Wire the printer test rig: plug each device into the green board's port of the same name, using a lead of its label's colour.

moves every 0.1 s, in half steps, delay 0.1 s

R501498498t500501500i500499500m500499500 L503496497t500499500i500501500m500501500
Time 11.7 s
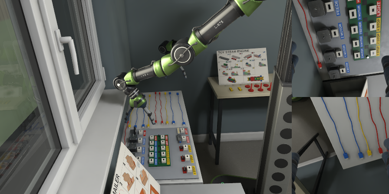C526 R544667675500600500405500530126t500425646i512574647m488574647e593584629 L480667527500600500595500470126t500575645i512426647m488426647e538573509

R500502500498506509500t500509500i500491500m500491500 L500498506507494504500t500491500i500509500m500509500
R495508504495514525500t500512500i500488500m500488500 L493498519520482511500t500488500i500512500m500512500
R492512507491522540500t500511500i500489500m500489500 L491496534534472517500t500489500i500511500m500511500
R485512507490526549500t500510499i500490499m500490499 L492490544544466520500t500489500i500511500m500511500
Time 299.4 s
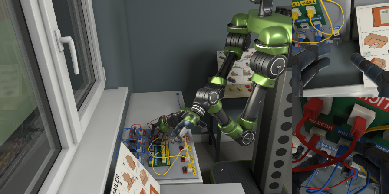C526 R499701540447584512530532410033t500474646i512522646m488525647e593660581 L521663480439579502478485404030t500524645i512477647m488477647e611689514

R558378520499500496500 L512494555480532475500
R551392564495498489500 L516494568474540468500
R536422612492496480500 L517494576470544461500
R523456652491494476500 L518498582468546457500
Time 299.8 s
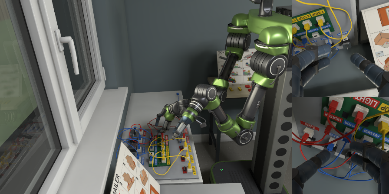C526 R507685544450586510531529410030t500476646i512522646m488524647e596667586 L523663487450587502460479411030t500524645i512477647m488477647e607688516

R518474670488492474500 L516500587466546456500
R519484676489488478500 L514502594465544454500
R526486676490484480500 L511504599465542452500
R534484676493482483500 L508508610465540452500
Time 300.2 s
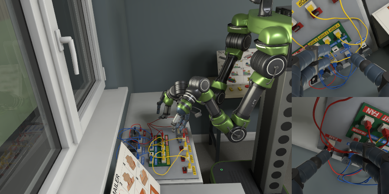C526 R510681571462592502540518410030t500476646i512522646m488523647e598676602 L526663501473596494433477429030t500524645i512477647m488477647e600685522

R542482673496480487500 L505514620465538452500
R547480670499478490500 L500518632465538454500
R551476669502476493500 L498522639464540457500
R552474666507476496500 L498528647465542458500
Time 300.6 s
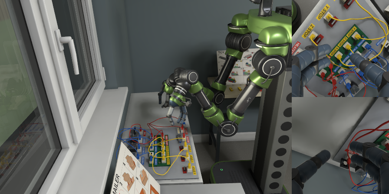C526 R517678602470595495553512416030t500476646i512522646m488523647e603683617 L527667523499597475413487452030t500524645i512477647m488477647e595682533

R552472666510474499500 L501530648463544461500
R553472664515476502500 L506534651464544465500
R553470664520476502500 L509538650465544467500
R551472662523480501500 L516542650466546470500
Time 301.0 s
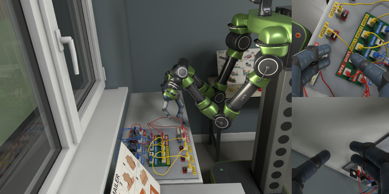C526 R524674626470595496563516424030t500476646i512522646m488523647e610687628 L527671544510590457403498474030t500524645i512477647m488477647e595680546

R549476663528484502500 L521546648465546473500
R547480657530490502500 L530550648465546475500
R547484651529494500500 L537554645463546475500
R547488634527498498500 L544558641464548477500
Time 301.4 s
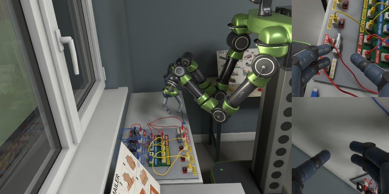C526 R532670653469595507569527433030t500476646i512522646m488523647e616689635 L530679568509577436401511499030t500524645i512477647m488477647e599678557

R543492616523500499500 L551564637465548479500
R532494578516502499500 L559574628465548481500
R520496544 L565584618466544485500
R509496516506502500500 L560592595471538488500
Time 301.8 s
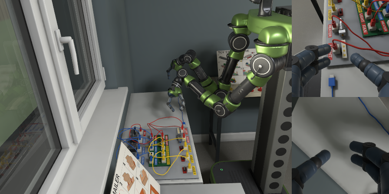C526 R538669672470594518570534437030t500476646i512522646m488523647e619690638 L538689591498560420406525521030t500524645i512477647m488477647e606677566

R503498503 L547596567479528492500
L532588538488518495500
L520574517
L509548503
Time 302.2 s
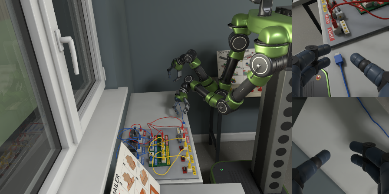C526 R538669673470593519570535437030t500476646i512522646m488523647e620690638 L546705602487550414411533532030t500524645i512477647m488477647e611676569

hold
hold
hold
L502500499
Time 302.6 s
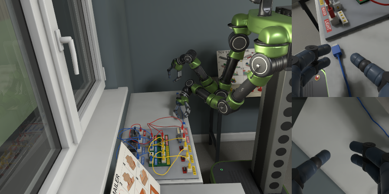C526 R538669673470593520570535437030t500476646i512522646m488523647e620690638 L546709602487550415411533533030t500524645i512477647m488477647e611677569

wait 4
R501498496 L501498496
hold
hold
hold
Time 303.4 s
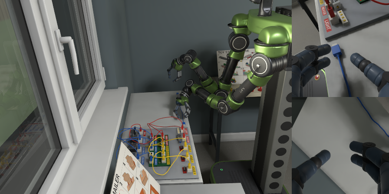C526 R538669673470593520570535437030t500476646i512522646m488523647e620690638 L546709602487551415411533533030t500524645i512477647m488477647e611677568

hold
L504502486500502500500t500498500i500502500m500502500
L508506471t500489497i500509498m500509498
L509514453498502499500t500496499i500503499m500503499
L508520443t500487496i500510497m500511497
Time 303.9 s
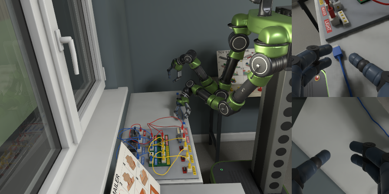C526 R538669673470593519570535437030t500476646i512522646m488523647e620690638 L547710599487550415412533534018t500518644i512482645m488482646e612679565

L505524453t500504502i500497501m500497501
L503526468
L502522485
L502518493
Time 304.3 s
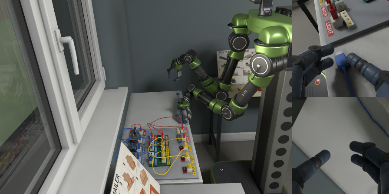C526 R538669673470593520570535437030t500476646i512522646m488523647e620690638 L547714592487550414412534533024t500521645i512480646m488480646e614682560

hold
hold
hold
R501498498 Lt500500501i500497500m500516496
Lt500496500m500520492
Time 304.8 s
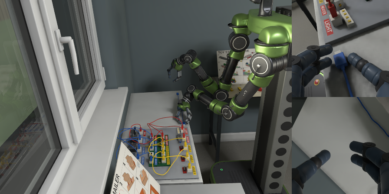C526 R538669673470593520570535437030t500476646i512522646m488523647e620690638 L547714592486549414412533533023t500520645i512480646m488480646e614682560

Lt500481496m500520491
Lt500481496m500519490
Lm500519490
Lt500486496m500521489
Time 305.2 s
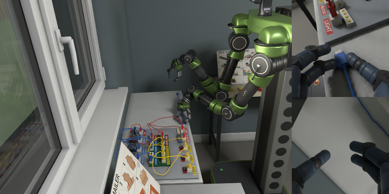C526 R538669673470593520570535437030t500476646i512522646m488523647e620690638 L547715592486550414412533533016t500515646i512477646m488488644e614682560

hold
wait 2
Lt500480491m500520489
Lt500478490
hold
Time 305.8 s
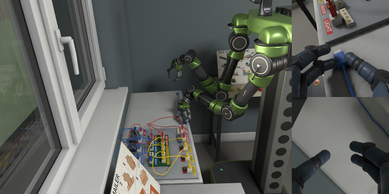C526 R538669673470593520570535437030t500476646i512522646m488523647e620690638 L547715592486550414412533533015t500514646i512477646m488487644e614682560

Lt500481491m500523488
Lt500483492
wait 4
R503506497507494494500 L500484494506496505500
R506512498513488488500 L499468490513492509500
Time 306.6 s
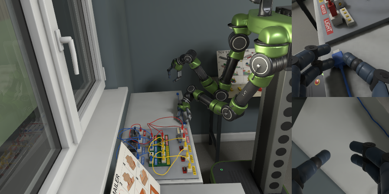C526 R538669673470593520570535437030t500476646i512522646m488523647e620690638 L547715592487550414412534533014t500512645i512477646m488485644e614682560

R506522500521480479500 L497458484524482516500
R509528502525474474500 L496460480532474522500
R510534505529468471500 L493468477540466528500
R509536508528466469500 L491476478543464533500
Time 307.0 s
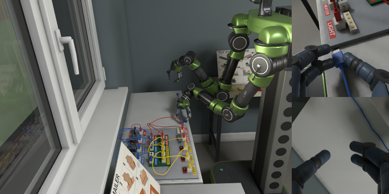C526 R539673673479594527580533450030t500476646i512522646m488523647e622691637 L546709590490560420406522528014t500512645i512477646m488485644e614683557

R509536510530466468500 L491480478546462534500
R511538507530466468500 L491480478546460534500
R512540505530466468500 L491480478546460534500
R511540503532466467500 L492480480546460534500
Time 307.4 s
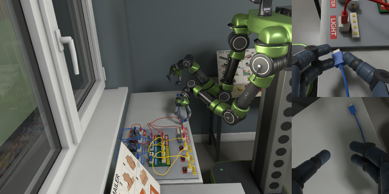C526 R541679675489591540593524472030t500476646i512522646m488523647e626691636 L545707587493577437400498509014t500512645i512477646m488485644e615685552

R512540498532468467500 L490476482546460534500
R511538497534468467500 L491474484544460535500
R512538492534470467500 L491470484544460535500
R512536490536470468500 L493468485544460535500
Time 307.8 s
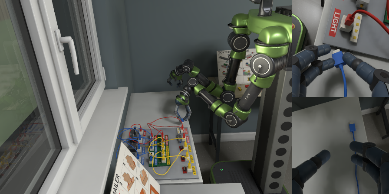C526 R543686675498582557600506495030t500476646i512522646m488523647e631692634 L543703585488590459405478480014t500512645i512477646m488485644e617687548

R511536488536472468500 L496466487544460535500
R511534486537472470500 L497464489542458535500
R510536484537472470500 L498466494542458535500
R509538483537472470500 L498468499540456536500
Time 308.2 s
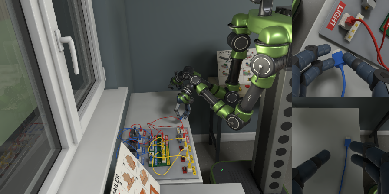C526 R544691674501571571599490509030t500476646i512522646m488523647e637693633 L542698583478595476416469456014t500512645i512477646m488485644e618688545

R507544483537472470500 L496472507538454537500
R507552483534474473500 L495476512536454535500
R507560488525478480500 L493482519533454534500
R505564490517486489500 L490488522531454533500
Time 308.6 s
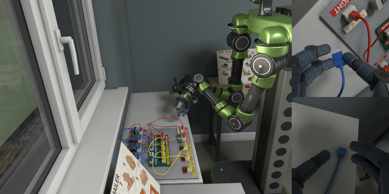C526 R545699672499555584594471519030t500476646i512522646m488523647e644693633 L540693585463592489437467430014t500512645i512477646m488485644e619689544

R505560494509492495500 L490492524523460529500
R503550497 L492496521518468524500
R502530499 L494496514511480516500
R501514498
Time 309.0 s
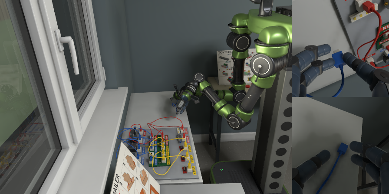C526 R546708671497550587592467522030t500476646i512522646m488523647e648692634 L538692589451587492460469414014t500512645i512477646m488485644e619688547

hold
R501500498
hold
hold
R504502513500504500500t500503499i500499500m500497499
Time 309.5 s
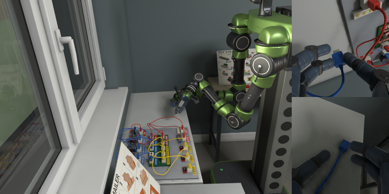C526 R546709671497550587592467522030t500476646i512522646m488523647e648692634 L538692590449586492463470412014t500512645i512477646m488485644e619688547

R506506527499510498500t500510497i500493498m500492498
R509512543499516498500t500504499i500497500m500496499
R511516549500518500500t500510497i500492498m500492498
R511520543500514500500t500496502i500502501m500502501
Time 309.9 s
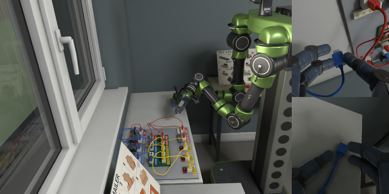C526 R547711677503550586593466516018t500482644i512518646m488518645e646692633 L538692589449586492463470412014t500512645i512477646m488485644e619688547

R509522529
R505518517500504500500t500494502
R504516507
hold
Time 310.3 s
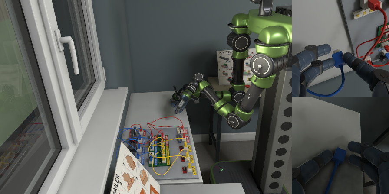C526 R548714681506550586593466513023t500480645i512520646m488520646e646692633 L538692589449586492463470412014t500512645i512477646m488485644e619688547

hold
Rt500498501
Rt500497501
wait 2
Rt500499500i500503500m500484496
Rt500504501m500480492
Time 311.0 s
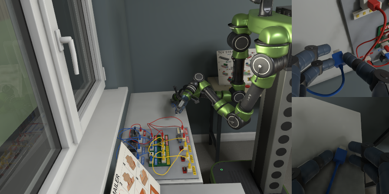C526 R548714681506550586594467513022t500480645i512521646m488518646e646692633 L538692589449586492463470412014t500512645i512477646m488485644e619688547

Rt500519496m500480491
Rt500519497m500481490
Rm500481490
Rt500514496m500479489
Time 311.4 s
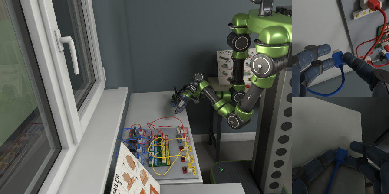C526 R548715681506550586594467513015t500485646i512523646m488512644e646692633 L538692589449586492463470412014t500512645i512477646m488485644e619688547

Rm500478488
Rt500513495
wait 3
Rt500517493m500479489
Rt500521490
hold
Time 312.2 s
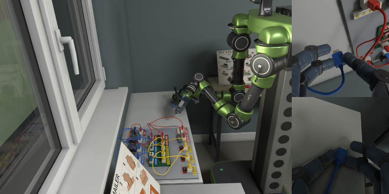C526 R548715681506550586593467513015t500486646i512523646m488513644e646692633 L538692589449586492463470412014t500512645i512477646m488485644e619688547

Rt500520491
Rm500477488
Rt500518492m500476488
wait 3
R495482491497504505500 L485486498502500501500
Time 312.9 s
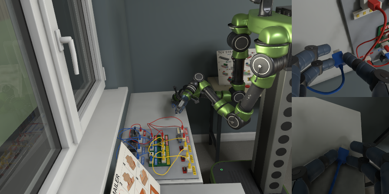C526 R548715681506550586593467513014t500488645i512523646m488515645e646692633 L538692589449586492463470412014t500512645i512477646m488485644e619688547

R484462480493508511500 L467470493506502505500
R464448457484514522500 L443454486508504506500
R445444435476522530500 L428444476511506507500
R432452414468528539500 L417444460
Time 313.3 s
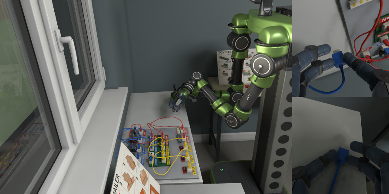C526 R543709676507557582597476508014t500488645i512523646m488515645e640693633 L530686588447585496462472412014t500512645i512477646m488485644e615686549

R427456403465532542500 L411448447506504507500
R427462395461534545500 L409456433504504505500
R428464392461536545500 L410466423
R429464390459536546500 L415476413
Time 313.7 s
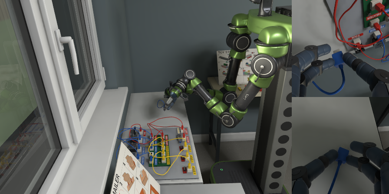C526 R531703659505574567600501492014t500488645i512523646m488515645e626691631 L515679579446584499460474412014t500512645i512477646m488485644e607684548

R432462391459536546500 L420488407498502501500
R434460392461538543500 L426496401
R435460394461538543500 L430502398496500499500
R437458396461540543500 L435506394498498499500
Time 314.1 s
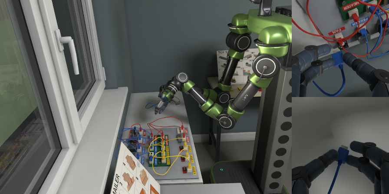C526 R519697641497587548593521469014t500488645i512523646m488515645e614688627 L502678563446584499459473413014t500512645i512477646m488485644e602684543

R440458397461540543500 L441510393497498497500
R440458399463542544500 L444510391497498497500
R442460398463542544500 L448510390
R445462400463542544500 L450508390498498499500
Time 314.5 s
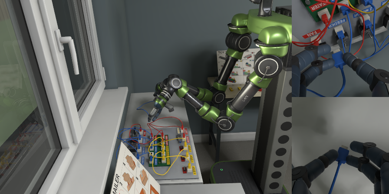C526 R509691624483594531576532443014t500488645i512523646m488515645e604684621 L492680546448585497460472413014t500512645i512477646m488485644e597683537

R447462399463542544500 L451504392
R449464398466540546500 L456498402
R453466399468538545500 L463494417
R461472411472534540500 L473492439
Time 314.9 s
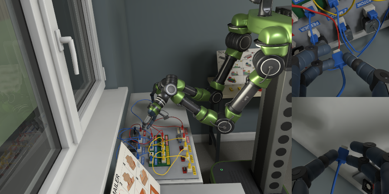C526 R499685605463591517548535420014t500488645i512523646m488515645e598680614 L484680528448586496460472413014t500512645i512477646m488485644e593682532

R469476426477528534500 L483492457499500502500
R482484453484518522500 L491492478
hold
hold
